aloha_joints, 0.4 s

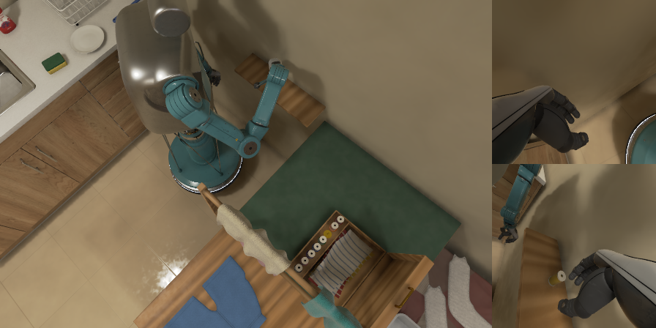R joints 37 22 -31 116 58 -87 -28, 429 -60 984, 14 6 -99, 19 98 9, 40, tips 15 19 124, 21 75 126, 4 75 126. L joints 2 34 -66 65 -11 -39 118, 163 293 513, -26 -21 -94, -72 -60 34, 30, tips 15 -24 124, 21 -69 125, 4 -69 125. Torso joints 346. Base. Camera 161 -876 2226, 4 35 -94, 97 -25 -6
[0.032, 0.587, -1.159, 1.131, -0.192, -0.679, 2.065, 0.31, 0.015, -0.024, 0.124, 0.021, -0.069, 0.125, 0.004, -0.069, 0.125, 0.653, 0.376, -0.538, 2.028, 1.010, -1.527, -0.491, 0.42, 0.015, 0.019, 0.124, 0.021, 0.075, 0.126, 0.004, 0.075, 0.126, 0.346, 0.000, 0.000, 0.000]

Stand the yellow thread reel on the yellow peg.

[0.032, 0.587, -1.159, 1.130, -0.191, -0.679, 2.065, 0.31, 0.015, -0.024, 0.124, 0.021, -0.069, 0.125, 0.004, -0.069, 0.125, 0.709, 0.292, -0.628, 1.913, 1.041, -1.512, -0.606, 0.42, 0.015, 0.019, 0.124, 0.021, 0.075, 0.126, 0.004, 0.075, 0.126, 0.346, 0.000, 0.000, 0.000]
